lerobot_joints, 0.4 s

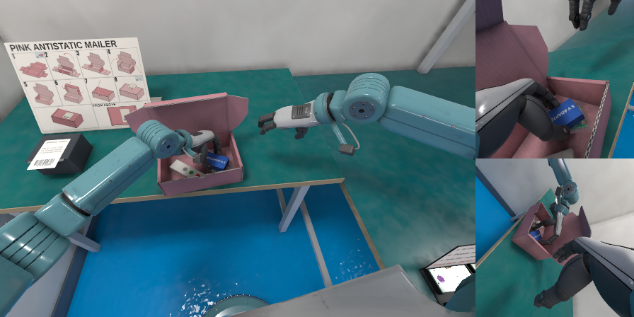R joints 55 66 -54 120 68 -45 -25, 501 -231 156, 43 -6 -90, 38 92 12, 82, tips 15 -2 124, 21 95 125, 4 95 125. L joints 58 13 -62 78 47 -52 23, 549 -45 45, -9 -24 -97, -82 57 -7, 44, tips 15 -15 125, 21 -72 124, 4 -78 126. Torso joints 298. Base. Head -14 52. Camera 144 -19 547, 60 -15 -78, -25 -97 0
{"right_j1.pos": 54.5, "right_j2.pos": 66.4, "right_j3.pos": -53.6, "right_j4.pos": 119.7, "right_j5.pos": 67.8, "right_j6.pos": -45.1, "right_j7.pos": -24.8, "right_grip.pos": 85, "right_thumb_x.pos": 14.6, "right_thumb_y.pos": -1.6, "right_thumb_z.pos": 124.5, "right_index_x.pos": 21.0, "right_index_y.pos": 95.2, "right_index_z.pos": 125.5, "right_middle_x.pos": 4.0, "right_middle_y.pos": 95.4, "right_middle_z.pos": 125.5, "left_j1.pos": 57.6, "left_j2.pos": 13.1, "left_j3.pos": -62.2, "left_j4.pos": 78.1, "left_j5.pos": 47.5, "left_j6.pos": -52.4, "left_j7.pos": 23.1, "left_grip.pos": 46, "left_thumb_x.pos": 14.9, "left_thumb_y.pos": -15.3, "left_thumb_z.pos": 124.5, "left_index_x.pos": 20.9, "left_index_y.pos": -71.5, "left_index_z.pos": 124.1, "left_middle_x.pos": 4.3, "left_middle_y.pos": -78.0, "left_middle_z.pos": 125.8, "t1.pos": 298.3, "forward.pos": 0.0, "left.pos": 0.0, "turn_left.pos": 0.0, "pan.pos": -14.4, "tilt.pos": 51.6}

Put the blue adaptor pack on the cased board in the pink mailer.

{"right_j1.pos": 54.6, "right_j2.pos": 66.4, "right_j3.pos": -53.6, "right_j4.pos": 119.7, "right_j5.pos": 67.9, "right_j6.pos": -45.2, "right_j7.pos": -24.9, "right_grip.pos": 85, "right_thumb_x.pos": 14.7, "right_thumb_y.pos": -1.5, "right_thumb_z.pos": 124.5, "right_index_x.pos": 21.0, "right_index_y.pos": 95.1, "right_index_z.pos": 125.5, "right_middle_x.pos": 4.0, "right_middle_y.pos": 95.6, "right_middle_z.pos": 125.5, "left_j1.pos": 57.5, "left_j2.pos": 12.9, "left_j3.pos": -62.4, "left_j4.pos": 77.6, "left_j5.pos": 47.5, "left_j6.pos": -52.6, "left_j7.pos": 23.1, "left_grip.pos": 62, "left_thumb_x.pos": 14.9, "left_thumb_y.pos": -8.8, "left_thumb_z.pos": 124.5, "left_index_x.pos": 20.9, "left_index_y.pos": -85.2, "left_index_z.pos": 124.9, "left_middle_x.pos": 4.3, "left_middle_y.pos": -83.7, "left_middle_z.pos": 125.8, "t1.pos": 298.0, "forward.pos": 0.0, "left.pos": 0.1, "turn_left.pos": 0.0, "pan.pos": -14.3, "tilt.pos": 51.6}
